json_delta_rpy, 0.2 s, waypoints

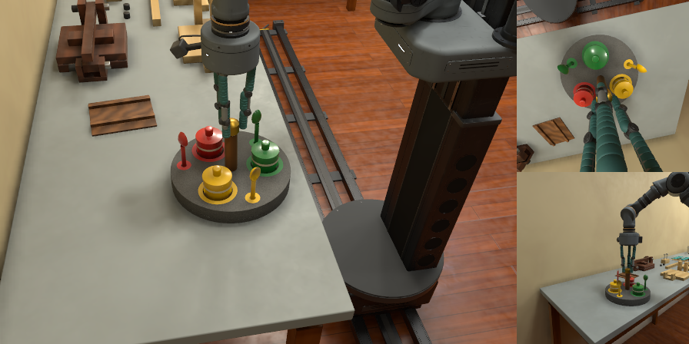R 560 254 1032, 0 0 -100, -52 85 0, 33. Base. Camera 677 1046 1647, -16 -72 -68, -98 19 3

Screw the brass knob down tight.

{"arm": {"position": {"x": -0.6, "y": 0.8, "z": 1.3}, "rotation": {"roll": 0.0, "pitch": 0.0, "yaw": -1.1}, "grip": 0.23}}
